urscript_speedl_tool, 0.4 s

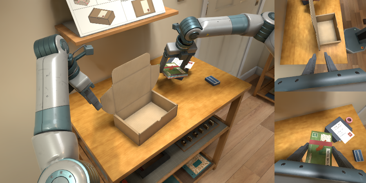R 152 544 860, -17 92 37, 96 7 25, 99. L -169 487 554, 25 94 24, 69 0 -73, 36. Base. Camera 668, -2 62 78, 100 3 0

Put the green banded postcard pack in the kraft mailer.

speedl(in_tool([-0.205, -0.042, -0.076, -0.49, 0.02, 0.88]), a=5) # right
rq_move(76) # right
speedl(in_tool([0.000, 0.000, 0.000, 0.00, 0.00, 0.00]), a=5) # left
rq_move(183) # left
set_base([0.000, 0.000, 0.000])
